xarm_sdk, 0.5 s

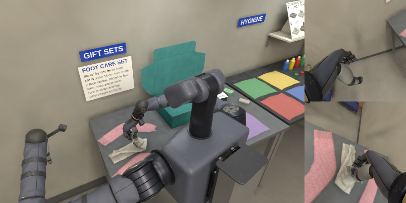R 525 -7 904, -10 -16 -98, 50 85 -19, 1, tips 17 43 122, 21 60 125, 4 59 124, -12 54 122, -28 57 109. L 529 437 1069, 0 0 -100, -99 -11 0, 60, tips 15 -10 124, 21 -84 126, 4 -85 125, -13 -85 122, -28 -87 109. Base. Camera -282 430 1809, 66 -48 -58, -61 -79 -3
right.set_servo_cartesian([525.5, -7.2, 904.1, -169.3, -0.1, 149.6])
right.set_gripper_position(13)
right.move_thumb(17.1, 42.8, 122.0)
right.move_index(21.0, 59.8, 125.1)
right.move_middle(4.3, 58.7, 124.3)
right.move_ring(-12.4, 54.3, 121.8)
right.move_little(-27.6, 56.6, 109.3)
left.set_servo_cartesian([529.4, 437.3, 1069.1, -179.8, 0.1, -83.4])
left.set_gripper_position(529)
left.move_thumb(14.6, -9.7, 124.3)
left.move_index(20.8, -84.3, 125.5)
left.move_middle(3.5, -84.6, 125.4)
left.move_ring(-12.7, -84.8, 121.6)
left.move_little(-27.7, -87.2, 109.5)
base.move(0.0, 0.0, 0.0)

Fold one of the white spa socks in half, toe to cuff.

right.set_servo_cartesian([531.9, 20.4, 890.0, -168.8, 0.1, 149.6])
right.set_gripper_position(0)
right.move_thumb(17.5, 54.6, 116.8)
right.move_index(20.4, 48.7, 121.1)
right.move_middle(3.7, 55.6, 123.4)
right.move_ring(-12.4, 55.1, 121.8)
right.move_little(-27.5, 56.6, 109.3)
left.set_servo_cartesian([529.4, 437.2, 1069.2, -179.8, 0.1, -83.4])
left.set_gripper_position(533)
left.move_thumb(14.7, -9.4, 124.2)
left.move_index(20.7, -84.5, 125.5)
left.move_middle(3.6, -84.8, 125.4)
left.move_ring(-12.6, -85.0, 121.6)
left.move_little(-27.6, -87.2, 109.5)
